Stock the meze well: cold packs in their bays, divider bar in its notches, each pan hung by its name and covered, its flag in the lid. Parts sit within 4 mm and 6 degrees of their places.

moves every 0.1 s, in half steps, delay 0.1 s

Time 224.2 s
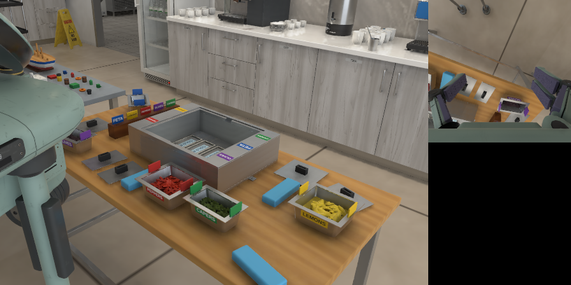C526 R351621531500600500406500534120e320591453

hold
R500494500
R500482500e500482500
R500468500e500466500
R500466500e498464499
R500478500e500474500
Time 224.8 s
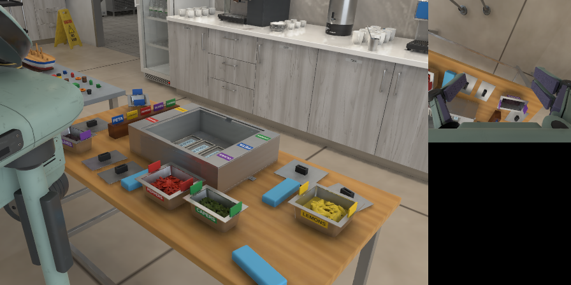C526 R351616531500600500406500534120e320588453

Re500492500
R500498500
hold
hold
hold
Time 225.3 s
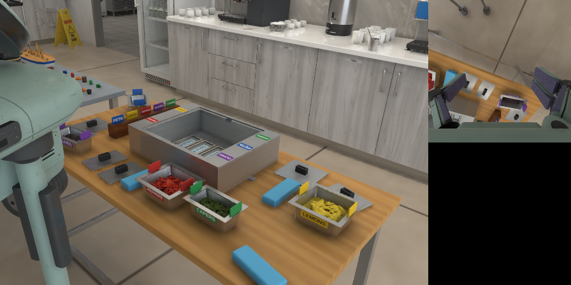C526 R351614531500600500406500534120e320585453

R508504503
R518508505500502500460
R536516507498506499460
R551524509499508497460
R570530514499510497460e506504532
R585534516499512497460e511500543
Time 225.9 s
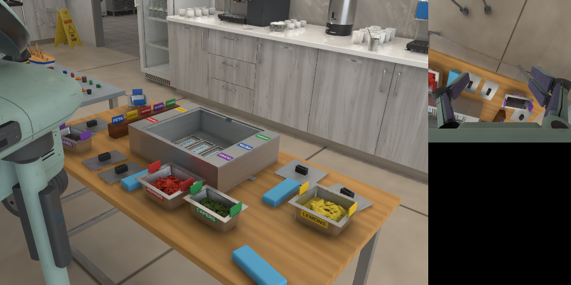C526 R359617532501600500407501537108e320586456

R595534518498514496464e516502553
R595534518499514494500e519506560
R597532519499514494500e522506562
R597532519498514496500e527506565
R597532519498514496500e532506568
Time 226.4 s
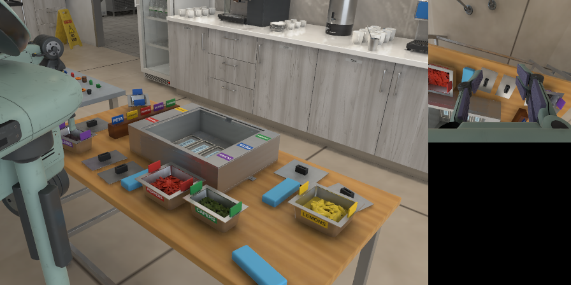C526 R386627537504600497413505549063e327587475

R600532519500514496500e537506569
R600532519500514496500e541506566
R595534518498514496500e545512567
R597534519498514496500e549512567
R597536519499514494500e552518567
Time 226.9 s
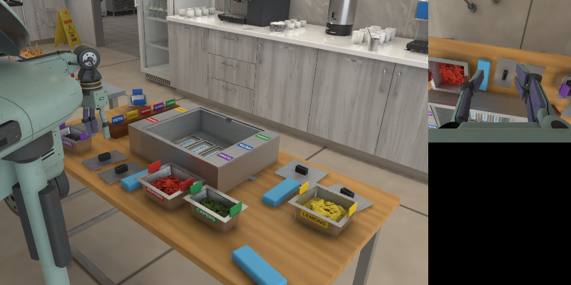C526 R413636542506600494421508560063e339588493

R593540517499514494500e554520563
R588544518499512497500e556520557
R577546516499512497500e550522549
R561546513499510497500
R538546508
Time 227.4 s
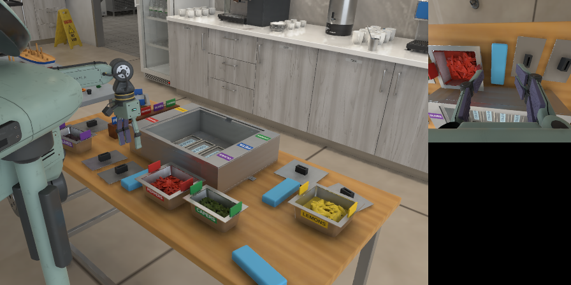C526 R436648546508599491429512569063e354594508

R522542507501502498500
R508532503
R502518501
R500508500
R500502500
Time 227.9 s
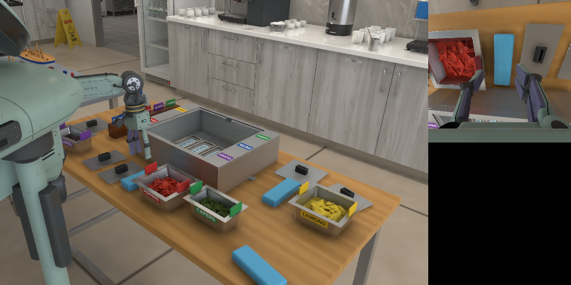C526 R440656547508599491430512570063e355598510

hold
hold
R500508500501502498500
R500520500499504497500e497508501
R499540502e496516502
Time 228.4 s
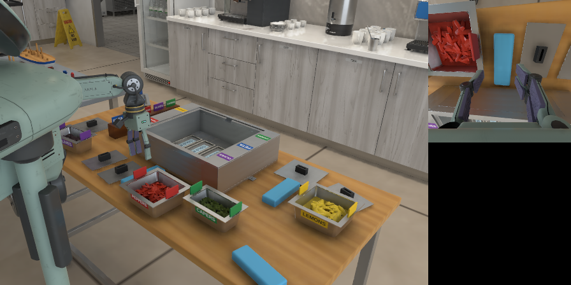C526 R441657547509599492431512571063e355599510

R499554502500502500500e497526505
R500564500e498530506
R500564500e497530505
R500554500e500526504
R500540500e502516504
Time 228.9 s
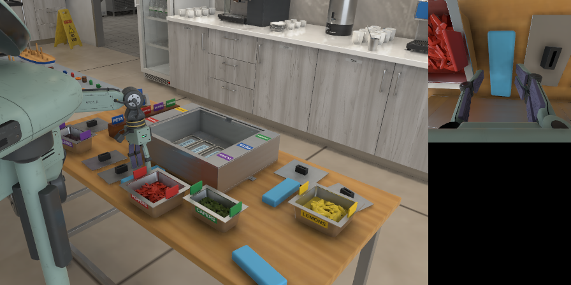C526 R440673547509599491432513572063e354607512

R500528500
R500516500
R500508500
R500502500
R500500500500500500460
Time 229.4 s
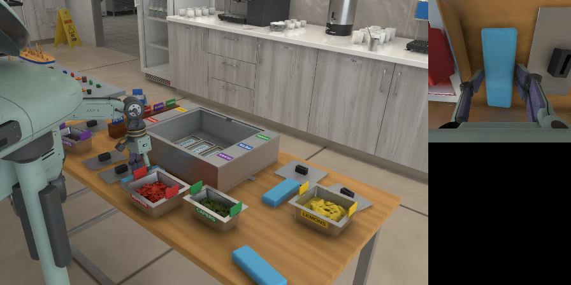C526 R440678547509599491432513572063e354609512

R500500500500500500460
R500500500500500500460
R500500500500500500460
R500500500500500500490
R500500500500500500490
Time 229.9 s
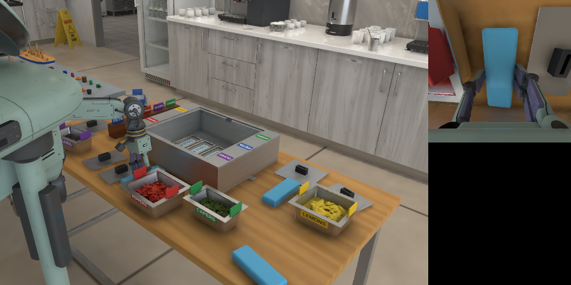C526 R440678547509599491432513572056e354609512

R500500500500500500490
hold
hold
hold
R500492500
R500482500
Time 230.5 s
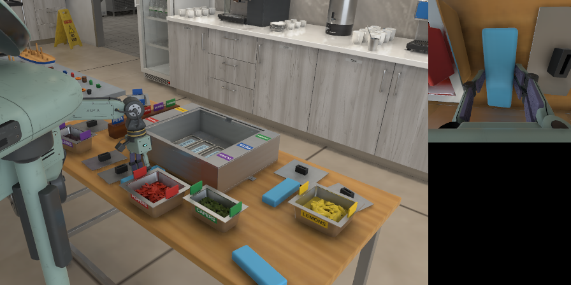C526 R440678547509599491432513572056e354609512

R500464500
R500446500
R500428500e502464494
R500416500e503458492
R500412500e505456492
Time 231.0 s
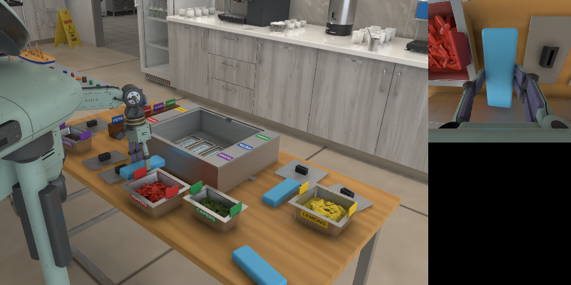C526 R440665547509599491432513572056e354604511

R500418500e507460493
R500428500e507464493
R500438500
R500452500
R502462501
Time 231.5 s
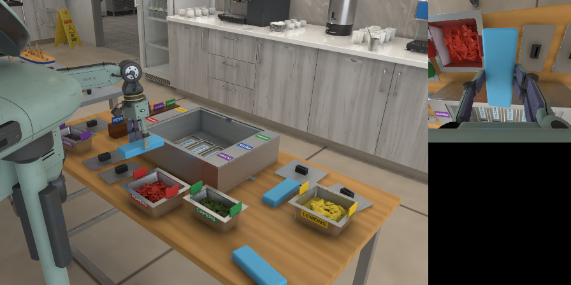C526 R440645547509599491432513572056e356594509

R500474500
R500484500
R500492500
hold
hold
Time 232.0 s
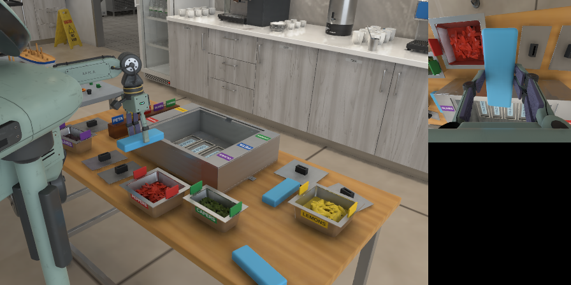C526 R440640547509599491432513572056e357591509

B502501498
B508506493
B518512485
B527518477
B536524470
B542528465
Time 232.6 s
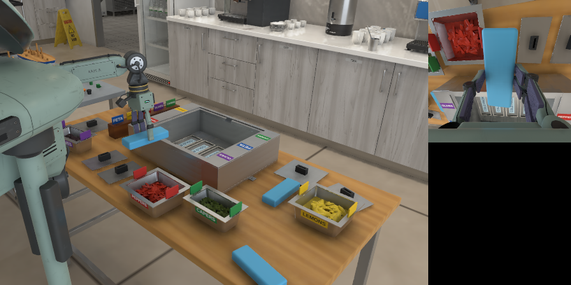C526 R447640554509599491436513576056e362591523

B548531460
B554534456
B557536453
B556536453
B555535454
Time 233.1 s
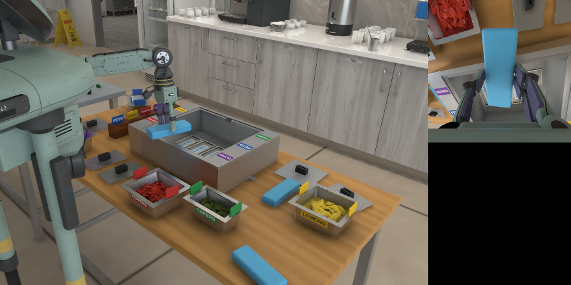C526 R467641575507599489449513585056e379591558

B553534455
B549531458
B543527464
B537524469
B528519477
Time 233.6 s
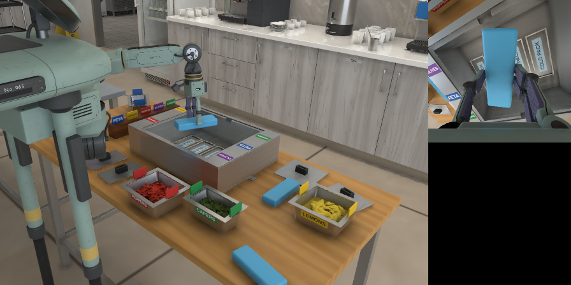C526 R490640590505599488462513592056e399591586

B519513484
B509506492
hold
hold
hold
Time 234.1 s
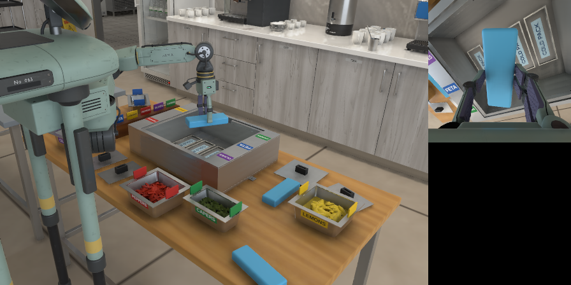C526 R496640593505599488466513593056e404591591

hold
hold
R495502504500498500500
R486508510500494500500
R473512523502486501500
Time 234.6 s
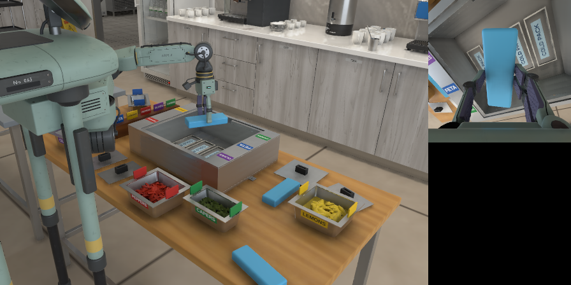C526 R495641594505599488464513593056e403592591

R461512535503478502500
R445510548503470502500e451496488
R432506558503464502500e443492482
R431502560503464502500e445492482
R435502556502466504500e454494482
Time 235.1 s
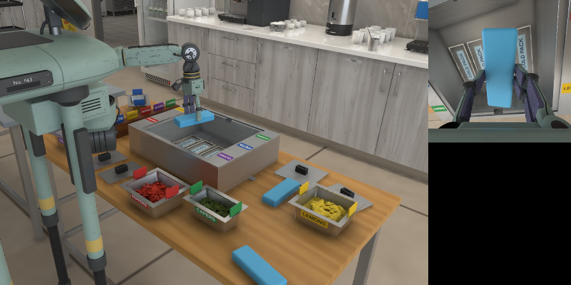C526 R480644608506600493440509579056e390591588

R445512548502472504500e465500487
R458526535503478502500e474508493
R475546520e482516498
R491560506502496501500
R499568502
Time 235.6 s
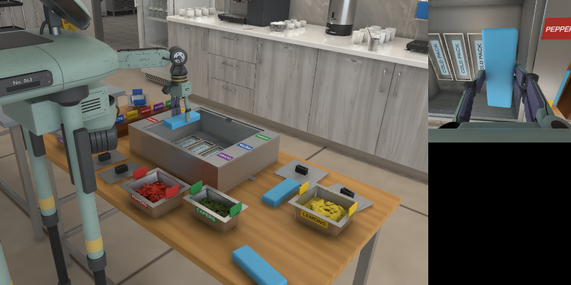C526 R471654616505600495427507568056e383595587

R500566500
R500558500e498524506
R501544498e500516504
R501528498e501510503
R498518499
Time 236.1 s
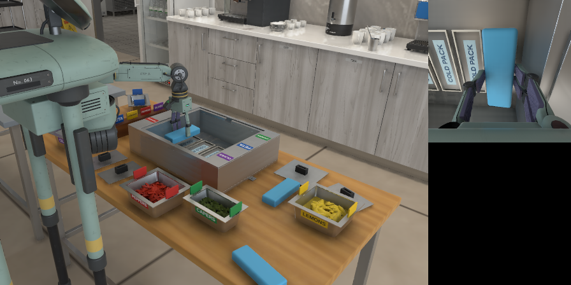C526 R471667616505600496427506568056e383601588

hold
R500500500
hold
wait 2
R501506503498500496500
R502516504496498495500
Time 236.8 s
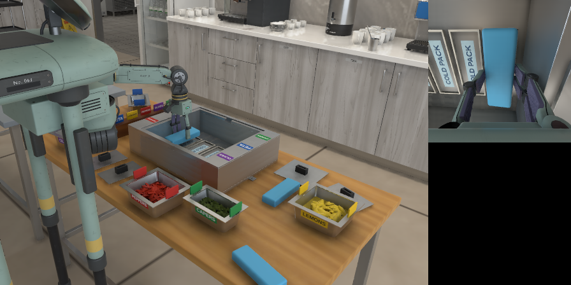C526 R471669616505600496427506568056e383602588

R501522503498498496500
R500522500
R500518500
R500512500
R500506500
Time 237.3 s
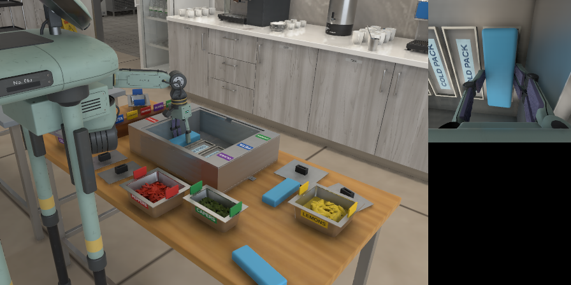C526 R471675616508600494427510567056e382607589

hold
hold
R500500500500500500510
R500500500500500500505
hold
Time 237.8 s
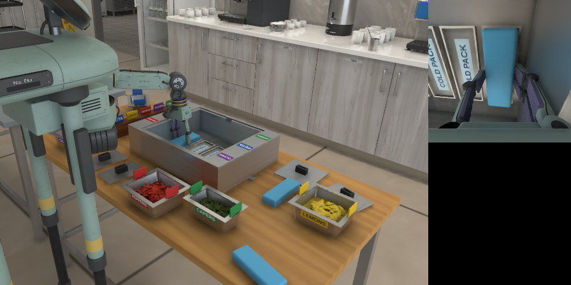C526 R471675616508600494427510567059e382607589

hold
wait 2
R499490502
R498478503
R498456503e499474494
R497438501e500464493
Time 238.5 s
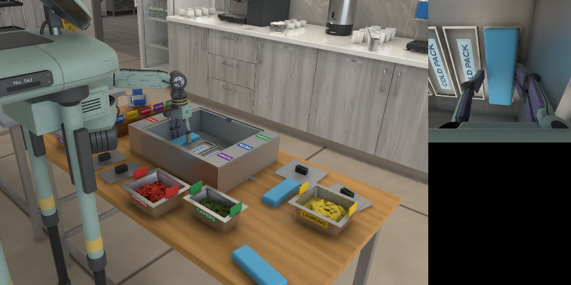C526 R471672616508600494427510568060e382604589

R497420501e501460491
R498410503500500500508e504456491
R499418502
R499432502
R494444517502500501500
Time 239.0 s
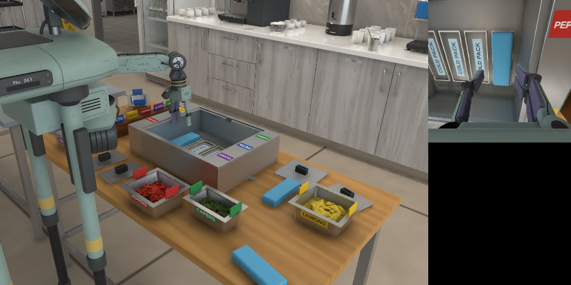C526 R471652617508600494427510567068e382595586

R486454536502500504500
R476464563504500505500e518484502
R469474585505500508500e524486503
R462482599506500509500e529490507
R463490602507500507500e533498512
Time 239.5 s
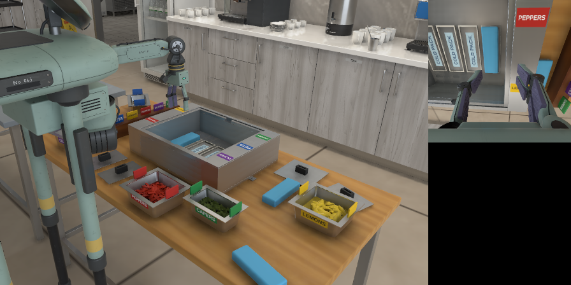C526 R465641632504600497427505568068e388591587

R460500603509500508500e534506514
R462510599509500508500e539514518
R462524599509500508500e541516517
R467538593509500508500
R473552575507500507500
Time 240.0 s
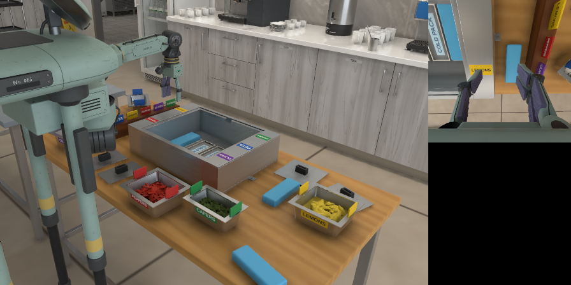C526 R456643659497600503427496568068e399595591

R481562552506500506500
R490560527
R498552511
R499538502
R500524500e494502498
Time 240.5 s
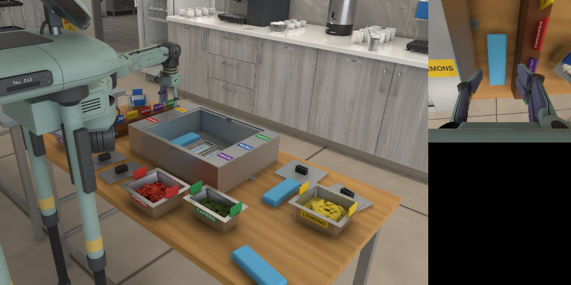C526 R452658669494600505427492568068e401603594

R500510500e498496499
hold
hold
hold
R500504500498500496500
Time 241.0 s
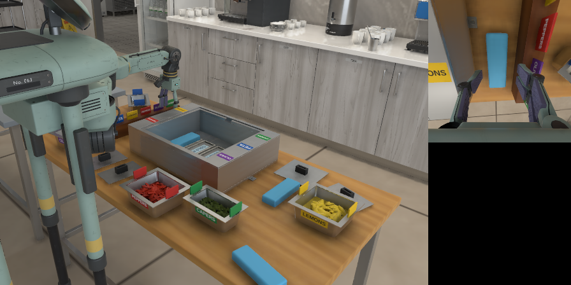C526 R452660669494600506427491568068e401602594

R502510501493500493500
R502520501491500492500
R502532501494500491500
R502548501
R500560500
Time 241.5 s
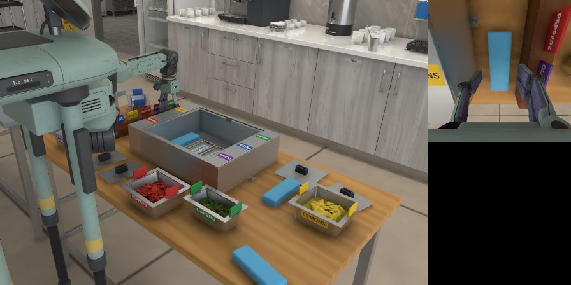C526 R452667669500600500426500568068e401608595

R501558498
R500546500500500500500
R500530500e500506500
R500518500e500500500
R500508500
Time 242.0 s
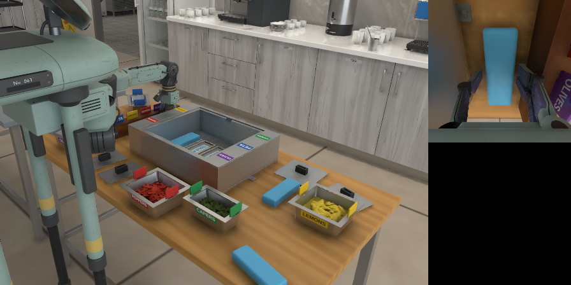C526 R453678669500600500426500568068e400613595

hold
hold
R500500500500500500460
R500500500500500500460
R500500500500500500460
R500500500500500500460
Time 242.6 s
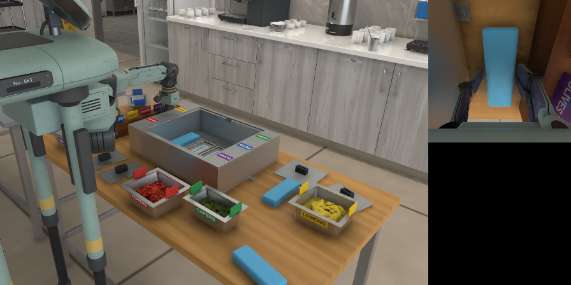C526 R453678669500600500427500568060e400613595

R500500500500500500460
R500500500500500500490
R500500500500500500490
R500500500500500500490
hold
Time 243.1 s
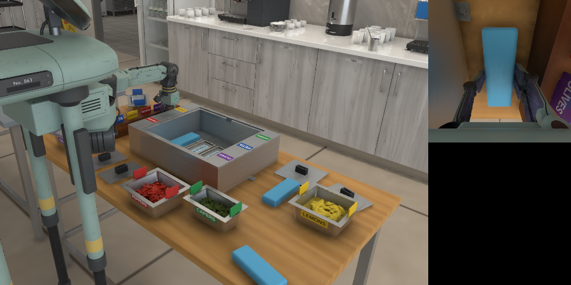C526 R453678669500600500427500568054e400613595

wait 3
R500490500
R500478500
R500456500
R500434500
R501412498
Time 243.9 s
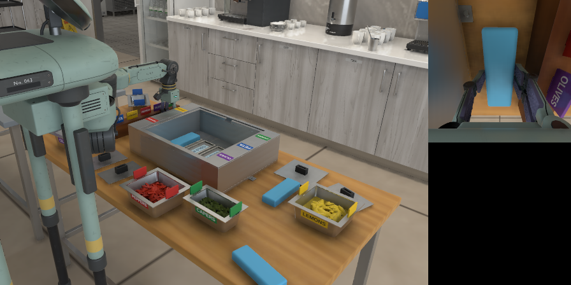C526 R453674669500600500427500568054e400611595

R503400495e512452496
R508396484e506442490
R515400469
R525416450
R536428433
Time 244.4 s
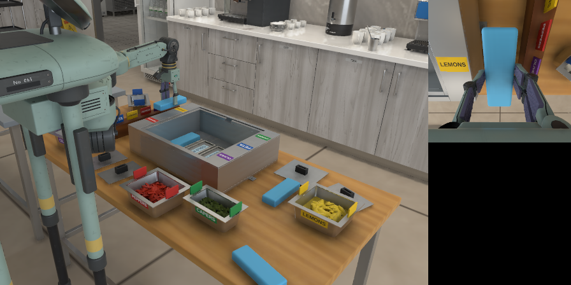C526 R455646664500600501426500568054e400596592

R544452417e475464484
R547474409e475470484
R549496405e477482488
R550510404e481494493
R549524405e486498496
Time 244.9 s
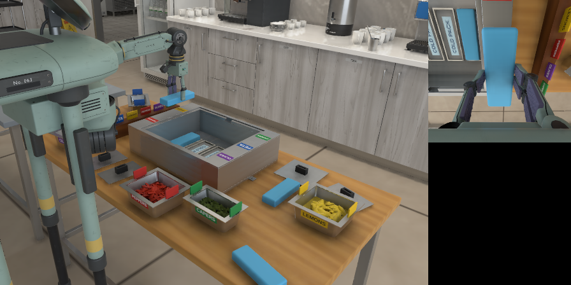C526 R465637643500600501426499568054e394590589

R547532409e494500498
R546540410e499504502
R545550415e502510504
R543560418e507514507
R539564425e512520510
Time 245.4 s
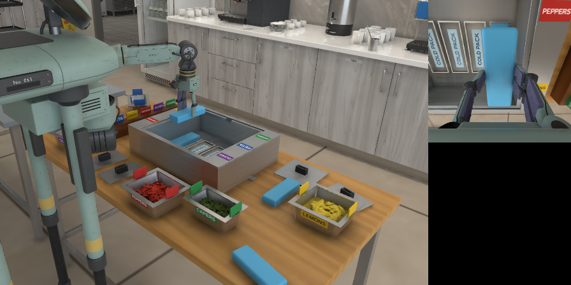C526 R479649617500600501426499568054e393591589

R532564440e516524512
R525562454498502499500e510524511
R514556471e506522509
R508546484498500499500e505520508
R503534492e504516505
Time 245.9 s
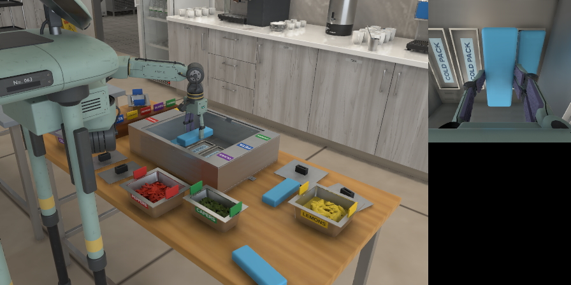C526 R485665604500600500427500568054e396597591

R501520498
R500506500
R500500500
hold
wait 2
R498506499
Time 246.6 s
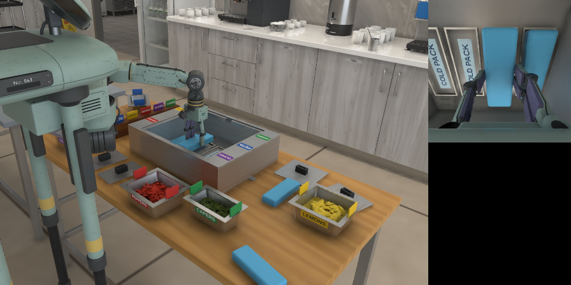C526 R486669603500600500427500568054e396598592

R497516501502500501500
R499522502
R500522500
R500518500
R500512500
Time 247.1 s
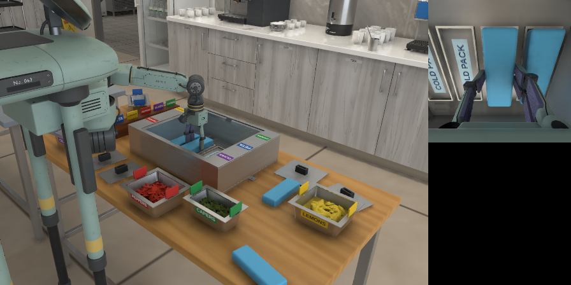C526 R485674603500600500427500568054e396600592

hold
R500500500
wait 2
R500500500500500500510
R500500500500500500506
hold
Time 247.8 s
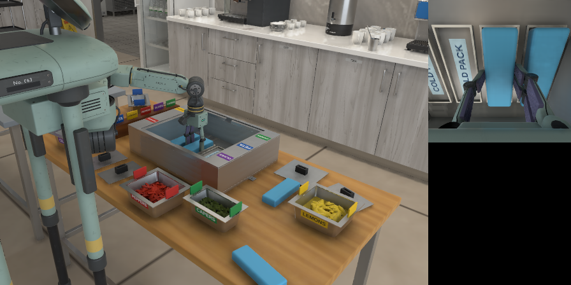C526 R485676603500600501427500568059e396601593

hold
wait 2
R500492500
R500478500500500500514
R500458500e497474493
R500442496e498468492
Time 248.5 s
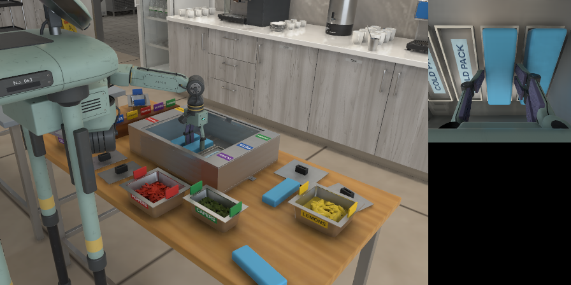C526 R485672603500600500427500568062e396599592

R506424480500506500500e499464490
R512414463500512500500e506456487
R517420440500518500500e512478496
R523434424500522500500e518500505
R527448413499528502500
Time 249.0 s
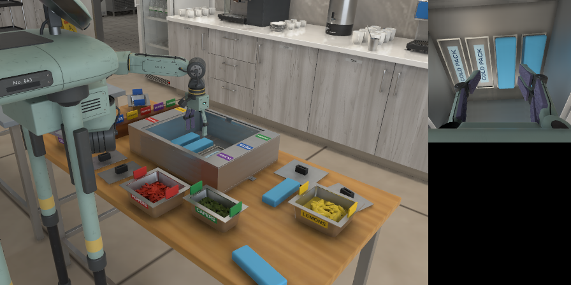C526 R487654595500600501432500574074e397592590

R528460404499530502500
R532468399497530501500
R530476401497530501500e548482500
R530482401500532500500e552480497
R531486396500532500500e559484497
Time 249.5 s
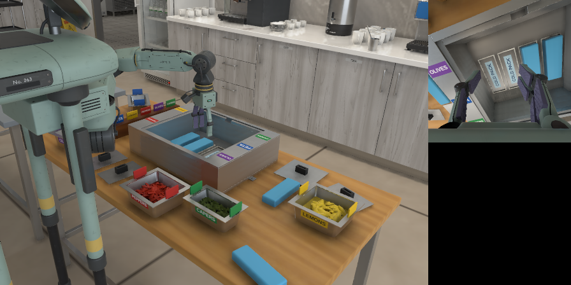C526 R495643570500600501455499589074e407588590

R530490398497532501500e571508505
R531494396497532501500e583524508
R530498398498532499500
R531500396498532499500
R530502398500530500500
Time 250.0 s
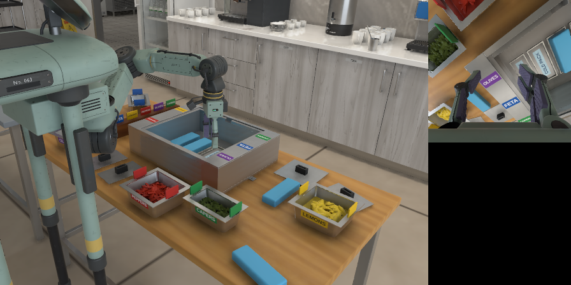C526 R503640542500600501484499599074e427589590

R530504398500532500500e591490473
R531506396498532499500e590490467
R532508399497532501500e590494463
R532508399497532501500e594504458
R532510399498530499500e600528455
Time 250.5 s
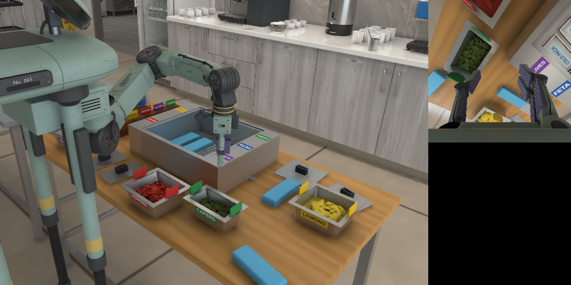C526 R511642511500600500517500599074e457587579

R530514398498530499500e600536448
R530516401498530499500
R530518398498532499500
R529518400501532498500
R530522398501532498500e571508422
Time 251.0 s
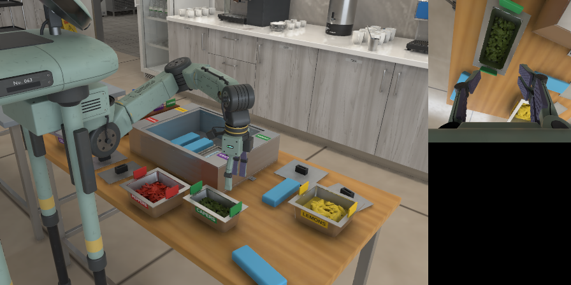C526 R519646483500600500544500590074e481593562

R532524399498530499500e564508420
R530526401498530499500e559516419
R529530402498530499500e553520418
R530534405498530499500e546522418
R531538408498530499500e540528419
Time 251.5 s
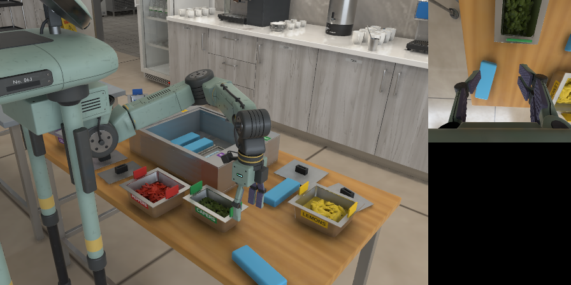C526 R527653456499600500568500573074e497597538

R525542421498526499500e532528428
R522544433499520497500e523528441
R515544455499514497500e515524462
R511540476498508499500e509520479
R506530490
